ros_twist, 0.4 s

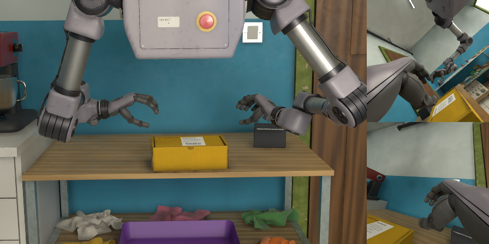R 429 -205 989, 58 67 -46, 60 3 80, 41, tips 15 19 125, 23 74 126, 5 74 125, -13 74 122, -34 75 109. L 382 99 990, 7 -83 -55, 8 56 -83, 40, tips 15 -19 124, 23 -74 125, 5 -74 125, -13 -74 122, -34 -75 110. Base. Camera -1417 39 1309, 98 -3 -18, -3 -100 -1

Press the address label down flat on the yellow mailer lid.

finished: true
